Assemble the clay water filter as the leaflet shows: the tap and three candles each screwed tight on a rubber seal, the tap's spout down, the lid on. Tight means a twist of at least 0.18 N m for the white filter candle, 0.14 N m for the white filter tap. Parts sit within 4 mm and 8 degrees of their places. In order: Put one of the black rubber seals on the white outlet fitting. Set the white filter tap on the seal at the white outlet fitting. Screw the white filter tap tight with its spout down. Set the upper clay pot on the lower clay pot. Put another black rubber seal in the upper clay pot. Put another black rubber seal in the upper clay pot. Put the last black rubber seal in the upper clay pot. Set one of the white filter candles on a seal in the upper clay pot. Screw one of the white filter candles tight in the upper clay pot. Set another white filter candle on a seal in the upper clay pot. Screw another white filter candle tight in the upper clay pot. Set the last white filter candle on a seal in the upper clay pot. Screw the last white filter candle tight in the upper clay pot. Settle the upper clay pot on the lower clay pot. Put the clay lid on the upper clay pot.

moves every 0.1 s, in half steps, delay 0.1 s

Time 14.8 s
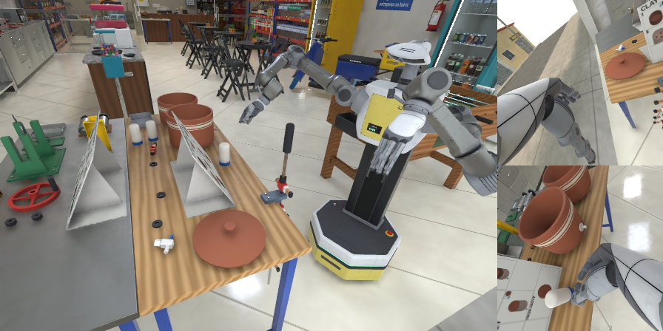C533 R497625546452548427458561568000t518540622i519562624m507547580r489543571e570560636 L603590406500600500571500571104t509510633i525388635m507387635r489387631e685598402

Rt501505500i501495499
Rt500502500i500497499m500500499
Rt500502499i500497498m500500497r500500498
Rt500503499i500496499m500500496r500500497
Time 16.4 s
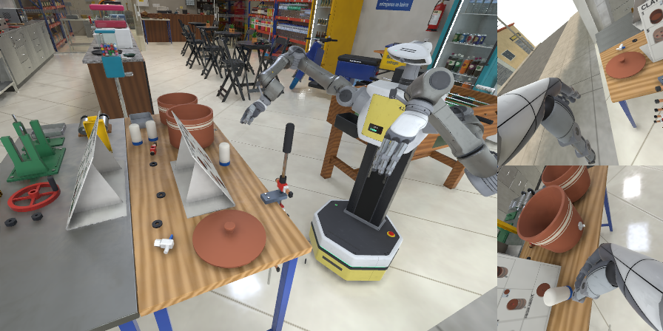C533 R500625544452549427458561568000t519544623i520557624m507547575r489545567e574559634 L606590404501600500571500571104t509510633i525388635m507387635r489387631e688598399

Rt500502499 B487548501
B485555501
B485559500
B484563500
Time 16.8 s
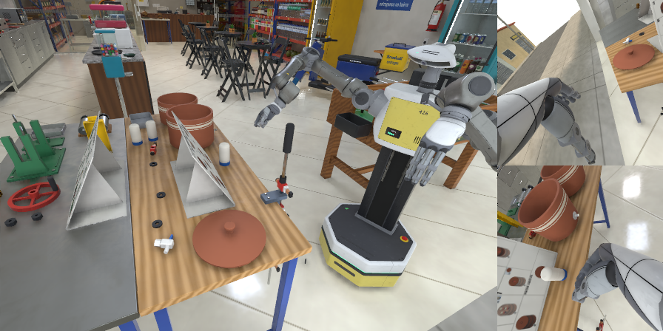C533 R519624533452549427458560568000t519544622i520557624m507547575r489545567e592559624 L625590393500600500570500571104t509510633i525388635m507387635r489387631e707598389

B484563501
B484562501
B485558500
B486553500
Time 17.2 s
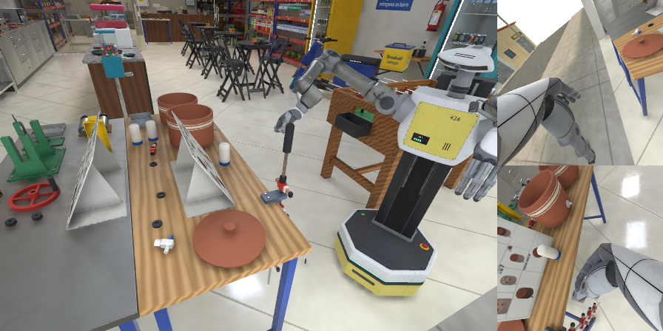C533 R543624518452549427458560568000t519544622i520557624m507547575r489545567e616560609 L650590379500600500570500571104t509510633i525388635m507387635r489387631e731598375

B488545501
B491536501
B493526500
B496515500
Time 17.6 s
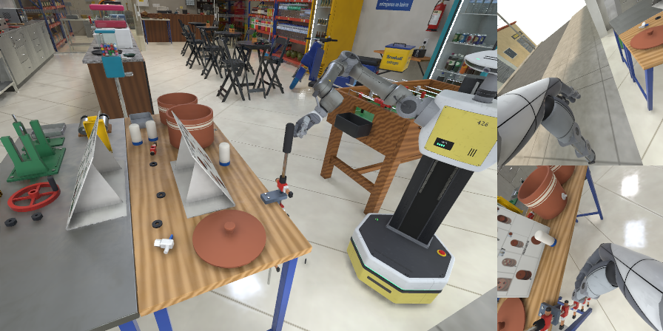C533 R562624507452549427457560568000t519544622i520557624m507547575r489545567e634560599 L668590368500600500570500571104t509510633i525388635m507387635r489387631e749598364

hold
hold
hold
hold
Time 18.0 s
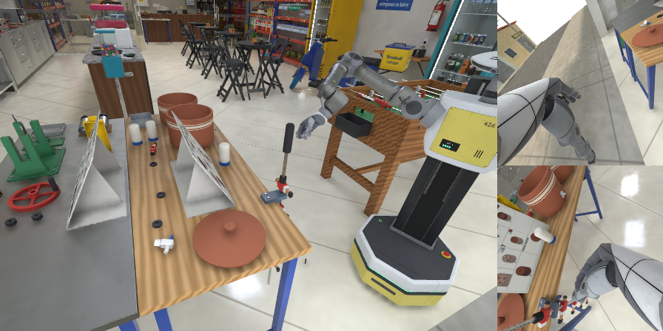C533 R564624506452549427458560568000t519544622i520557624m507547575r489545567e637560597 L671590366500600500570500571104t509510633i525388635m507387635r489387631e752598362

hold
hold
hold
hold
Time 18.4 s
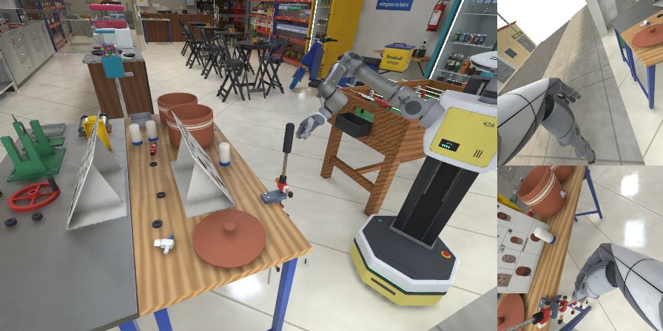C533 R565624506452549427458560568000t519544622i520557624m507547575r489545567e637559597 L671590366500600500570500571104t509510633i525388635m507387635r489387631e752598362

hold
R504502501i500498499 L504504501
R504508501e496520499 L504510501e500512500
R503516501e496528499 L504516499e498520501
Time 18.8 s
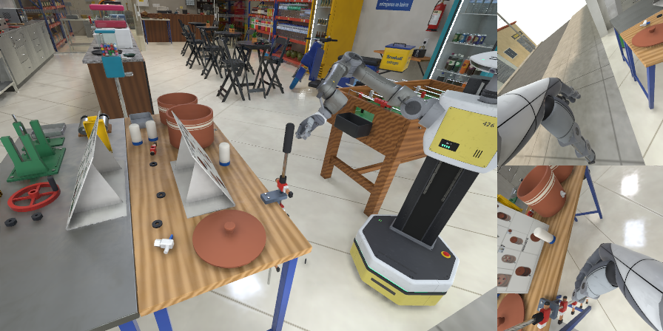C533 R564625506452549427458560568000t519544622i520557624m507547575r489545567e637560597 L671591366500600500570500571104t509510633i525388635m507387635r489387631e752598362

R503522501e496536501 L502522499e496526501
R503526501e496540501 L503528501e498530501
R504532501i501499499e496546499 L504536501e498538501
R503538501t500501499e496550499 L504540499e500542500
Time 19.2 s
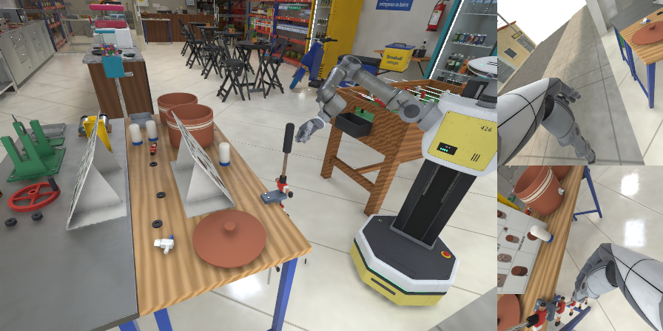C533 R564630506453549427458560568000t519544622i519557624m507547575r489545567e637565597 L671596366500600500570500571104t509510633i525388635m507387635r489387631e752604362

R502544499e494554500 L502546499e500546500
R503548501e492556501 L503548501e500548500
R503544501t500502499i500498499e494554500 L503546501e500546500
R504540499e496552499 L504542501e498544501
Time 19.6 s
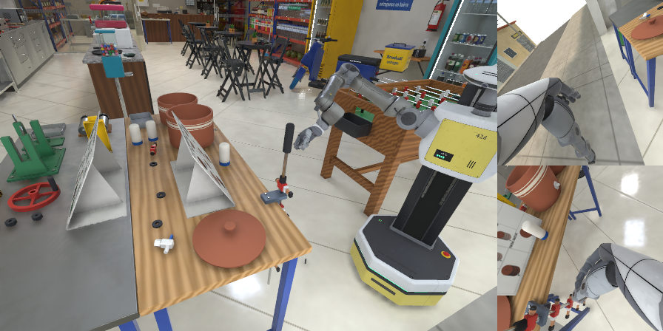C533 R564640506453549427458560568000t519544622i520557624m507547575r489545567e637575597 L671606366500600500570500571104t509510633i525388635m507387635r489387631e753614362

R504544501e496552499 L504542501e498544501
R503540501e496552499 L503540501e498544501
R503538501e496552501 L503540501e498542501
R502538499e496552501 L503540501e498542501
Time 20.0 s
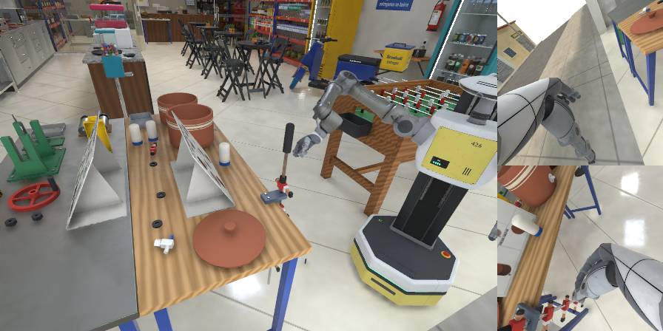C533 R564650506452549427458560568000t519544622i520557624m507547575r489545567e636585597 L671616366500600500570500571104t509510633i525388635m507387635r489387631e753623362

R503540501e496552499 L504540499e498544501
R503542501e496552501 L504542499e498546501
R503540501e496552501 L503544501e498546501
R503540501e496552501 L503540501e498542501
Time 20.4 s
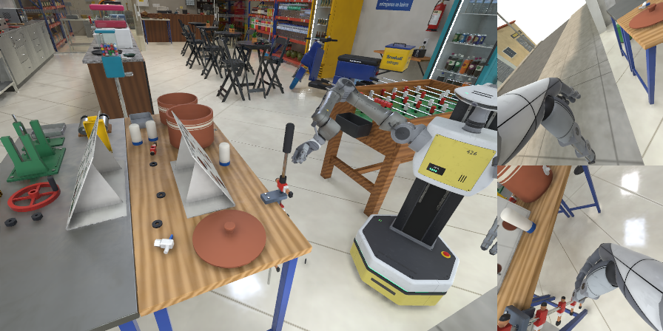C533 R564659506453549427458560568000t519544622i520557624m507547575r489545567e636594597 L671625366500600500570500571104t509510633i525388635m507387635r489387631e753633362

R504540501e496552499 L503540501e498542501
R503540501e496550501 L504540499e498542501
R502536499e496548499 L502540499e498542501
R503536501e496548501 L502538499e498540501
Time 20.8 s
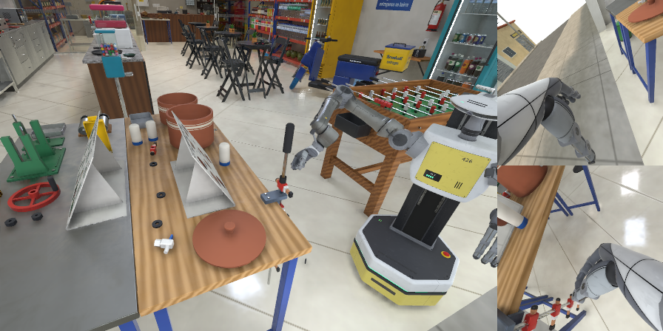C533 R564669506452549427458560567000t519544622i520557624m507547575r489545567e636604597 L671635366500600500570500571104t509510633i525388635m507387635r489387631e753642362

R503536501t500502500i500497499e496548501 L503536501e498540501
R502536499e496548499 L504536501e498540501
R503538501e496548499 L503538501e500540500
R503536501e498548501 L502538499e500540500
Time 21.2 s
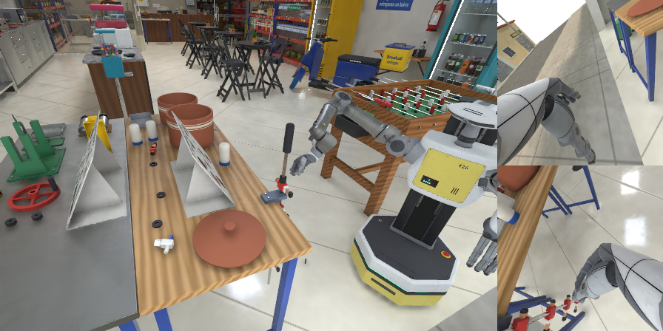C533 R564678506453549427458560568000t519544622i520557624m507547575r489545567e636612597 L671643366500600500570500571104t509510633i525388635m507387635r489387631e753651362

R503536501e498550501 L502540499e498542501
R503542501e496552501 L504544501e498546501
R502542499e496552499 L503544501e500546500
R503544501e496552499 L502542499e500544500
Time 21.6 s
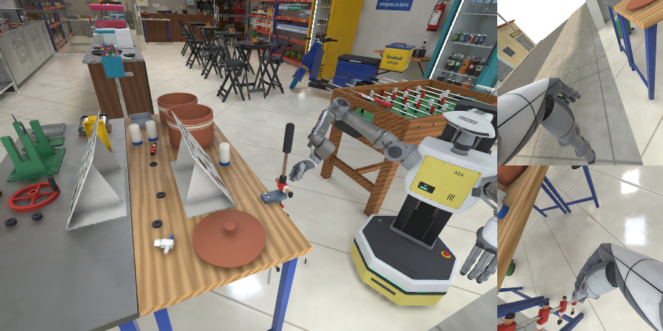C533 R564686506453549427457560567000t519544622i520557624m507547575r489545567e636622597 L671653366500600500570500571104t509510633i525388635m507387635r489387631e753660362

R503540501e496552501 L502542499e498544501
R503538501e496550501 L503540501e498544501
R502538499e496548499 L503540501e498544501
R503536501e497546499 L504536499e498540501
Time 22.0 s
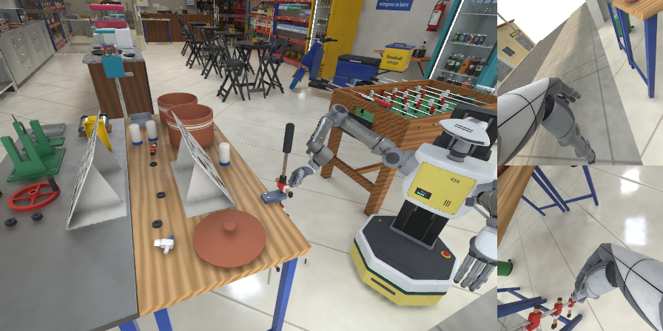C533 R564696506452549427458560568000t519544622i520557624m507547575r489545567e636631597 L671662366500600500570500571104t509510633i525388635m507387635r489387631e753669362

R503538501e498548501 L502538499e498542501
R502538499e496550499 L503540501e498542501
R503540501e496548499 L503542501e500542500
R503536501e496546501 L502538499e500540500
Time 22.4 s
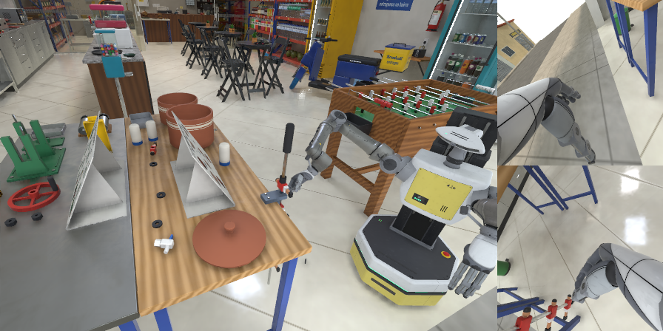C533 R564705506453549427458560568000t519544622i520557624m507547575r489545567e636640597 L671671366500600500570500571104t509510633i525388635m507387635r489387631e753679362

R502534499e496546501 L502536499e498538501
R502534499e496546499 L503536501e498538501
R503536501e497544499 L503536501e498540501
R503534501e497544499 L502536499e498540501
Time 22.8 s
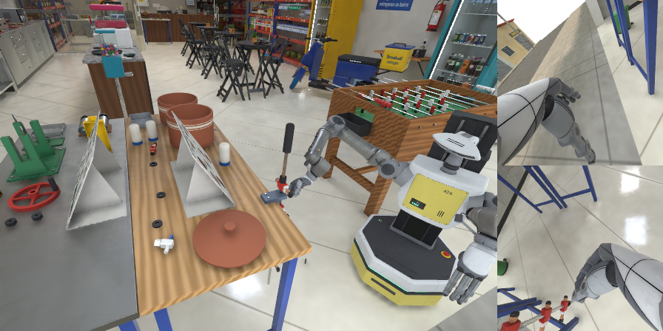C533 R565714506452549427458560568000t519544622i520557624m507547575r489545567e636649597 L671680366500600500570500571104t509510633i525388635m507387635r489387631e753687362

R503532501e498544501 L502532499e498536501
R502524499e500540500 L503526501e496532501
R503520501e499532498 L503520501e498526501
R503514501e497522499 L502514499e498518501
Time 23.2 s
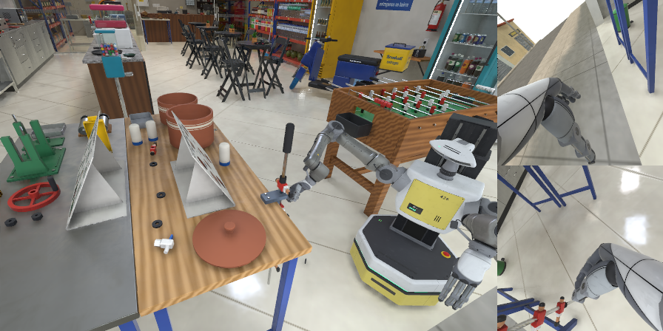C533 R565721506452549427458560568000t519544622i520557624m507547575r489545567e637657597 L671687366500600500570500571104t509510633i525388635m507387635r489387631e752695362

L504508499
hold
Ri501498499
hold
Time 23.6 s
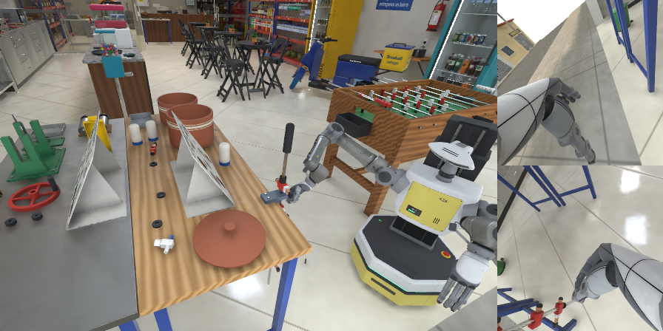C533 R565723506452549427458560568000t519544622i520557624m507547575r489545567e637658597 L671689366500600500570500571104t509510633i525388635m507387635r489387631e752697362

hold
hold
R507510502502500499500t500500499i500500499
R514526503506498498500t499491500i499510500m500500502r500499502
R524550506514496497500t497479500i498521500m500499504r500499504
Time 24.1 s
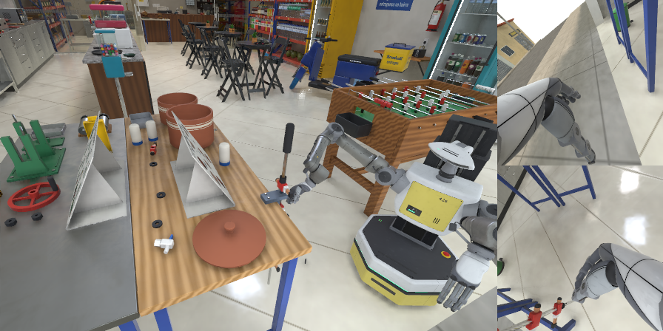C533 R566725506453550427458560568000t518543622i520557624m507547575r489545567e637659597 L671689366500600500570500571104t509510633i525388635m507387635r489387631e752697362

R533572509519494495500t496476500i496524500m500500505r500499504
R542592510523494494500t497483500r500500503
R549604512525492493500
R549608512525492493500
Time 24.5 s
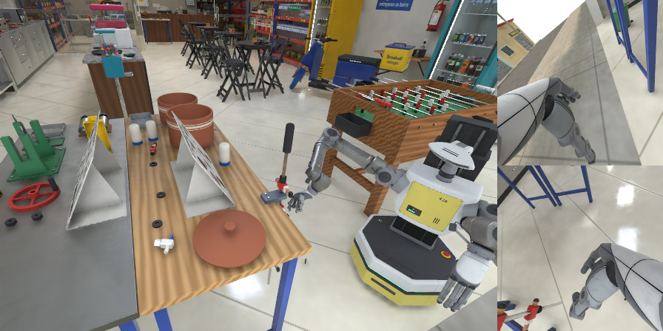C533 R573743508459562434457551574028t515520622i517582624m507547580r489543571e633668597 L671689366500600500570500571104t509510633i525388635m507387635r489387631e752697362

R549606512527492492500t500500499i500499500
R551608511527492492500t500501500i500499500
R550608509527492492500
R550608509527494492500
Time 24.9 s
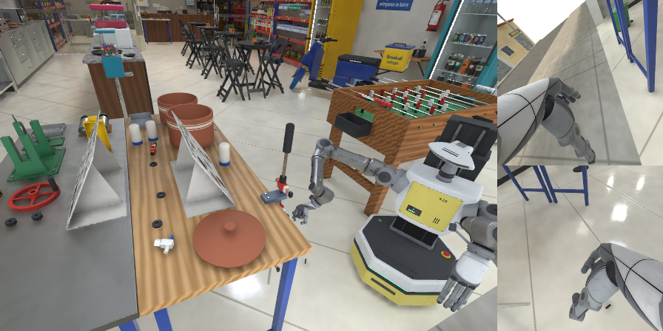C533 R584768511467576445454538580028t515520622i516582624m507547580r489544571e628685596 L671689366500600500570500571104t509510633i525388635m507387635r489387631e752697362

R548608510528494494500
R549608512528492494500
R551608511527492492500
R550608509527494492500
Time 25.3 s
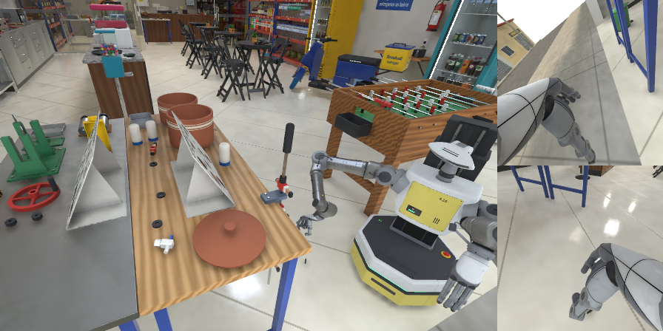C533 R595792515474588460450524584028t515520622i516582624m507547580r489544571e625706591 L671689366500600500570500571104t509510633i525388635m507387635r489387631e752697362

R550608509527492492500
R548610510527492492500
R548608510527492492500
R546604509523494494500
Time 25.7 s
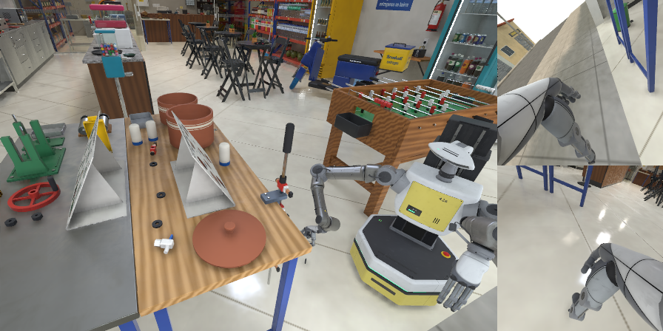C533 R606817517482596477446510584028t515520622i516582624m507547580r489544571e626725584 L671689366500600500570500571104t509510633i525388635m507387635r489387631e752697362

R537598508519496495500
R525584506516496496500
R516566503510498498500
R508546504
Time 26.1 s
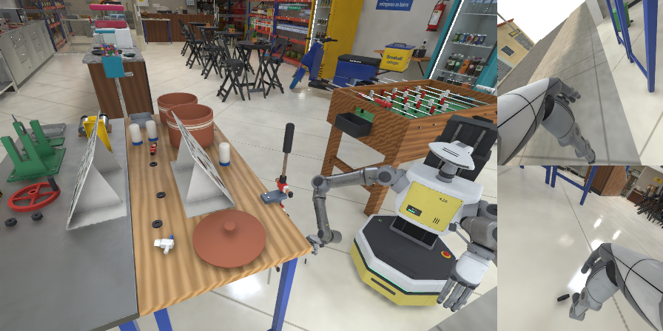C533 R613838519486598489443501582028t515520622i516582624m507547580r489544571e629741575 L671689366500600500570500571104t509510633i525388635m507387635r489387631e752697362

R503528501
R502514499
R500504500
hold
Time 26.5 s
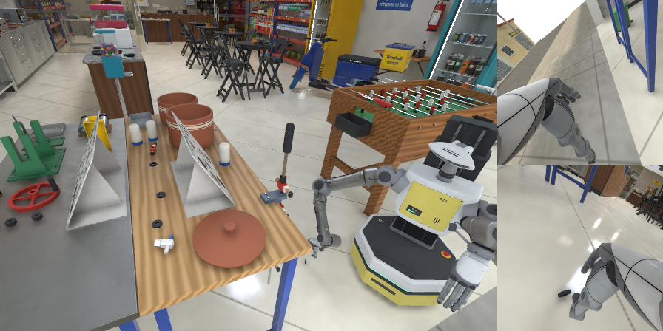C533 R614844520486599490443500582028t515520622i516582624m507547580r489544571e631746573 L671689366500600500570500571104t509510633i525388635m507387635r489387631e752697362

R500498500
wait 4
R498498501
hold
hold
hold
R499510503
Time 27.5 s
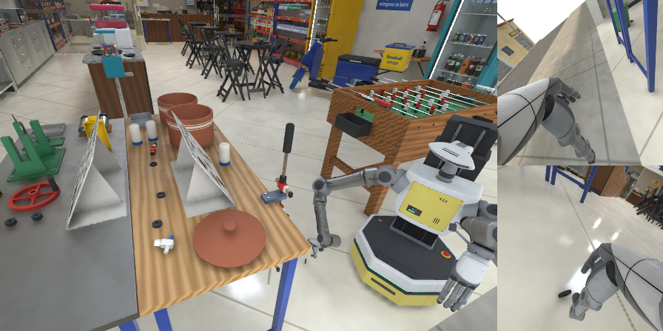C533 R614844520486599490443500583028t515520622i516582624m507547580r489544571e631746573 L671689366500600500570500571104t509510633i525388635m507387635r489387631e752697362

R496524506
R493540511500498500500
R492550514
R494552513e501516480
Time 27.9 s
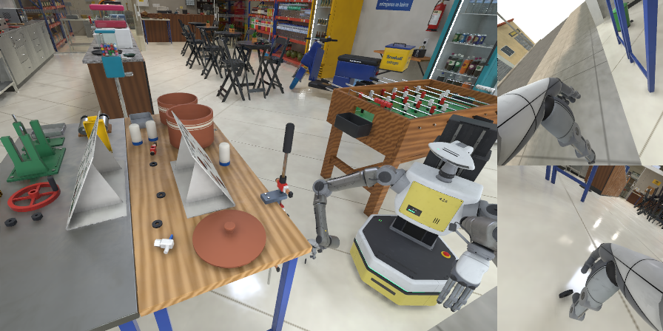C533 R613849521486599490443500582028t515520622i516582624m507547580r489544571e632748572 L671689366500600500570500571104t509510633i525388635m507387635r489387631e752697362

R496546508e498514477
R495538504e497510475
R494530502e495506474
R492516503e494502483
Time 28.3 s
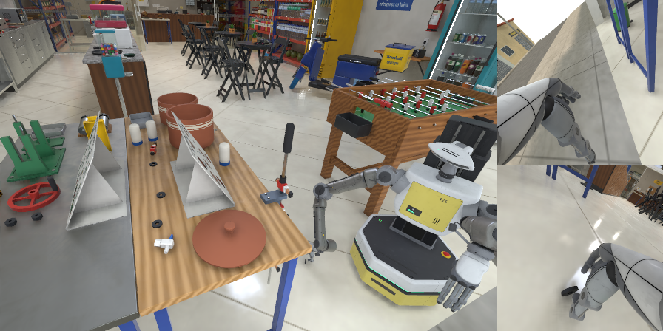C533 R611860523486599490443500582028t515520622i516582624m507547580r489544571e633751568 L671689366500600500570500571104t509510633i525388635m507387635r489387631e752697362

R488506502e497500492
R487500505e497498497
R487498505
R487496505
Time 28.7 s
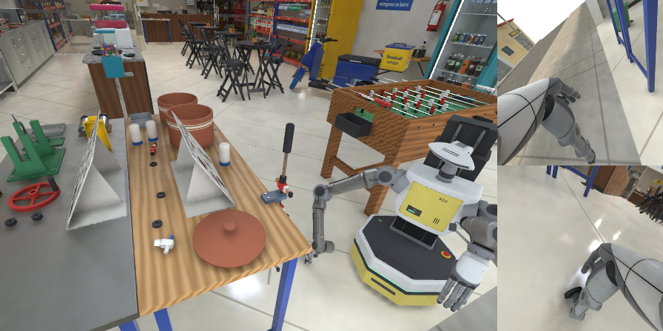C533 R609863523486599490443500582028t515520622i516582624m507547580r489544571e632751565 L671689366500600500570500571104t509510633i525388635m507387635r489387631e752697362

R490494502
R494488500
R497478499
R499468492
